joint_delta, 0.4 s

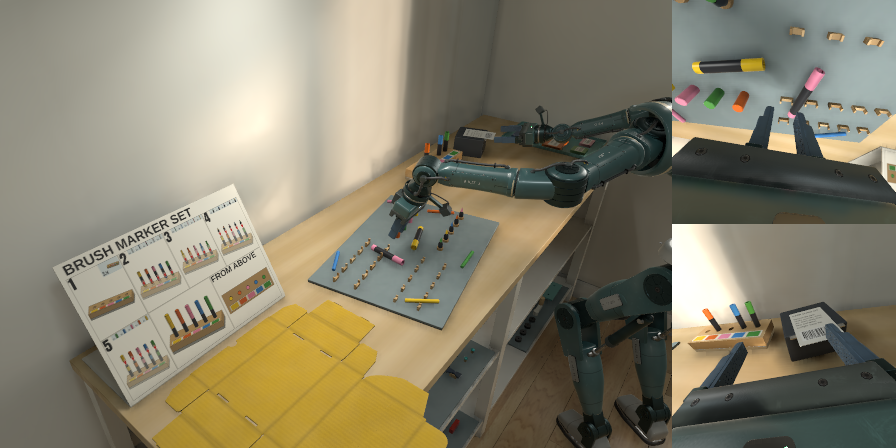R joints 78 -10 -113 43 -53 -14 -28, 661 209 109, 67 72 -18, 74 -68 0, 110. L joints 107 112 -105 61 89 -68 -14, 187 810 83, 27 21 -94, -61 79 0, 29. Torso joints 352. Base. Camera -837 1265 795, 82 -23 -53, -27 -96 0

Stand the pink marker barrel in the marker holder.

R497499502497494500502500 L574521459426544530313500 T501 B500500500
